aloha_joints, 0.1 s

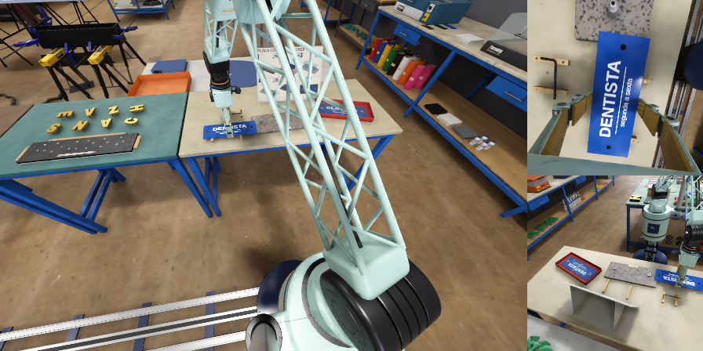R joints -18 50 87 0 44 -72, 869 271 914, 0 0 -100, -100 0 0, 109. Torso joints 146. Base. Camera 52 199 1565, 57 -9 -81, -15 -99 0
[-0.312, 0.866, 1.511, -0.001, 0.765, -1.260, 0.62, 0.146, 0.000, 0.000, 0.000]

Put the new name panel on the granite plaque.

[-0.313, 0.858, 1.513, -0.001, 0.770, -1.260, 0.54, 0.146, 0.000, 0.000, 0.000]
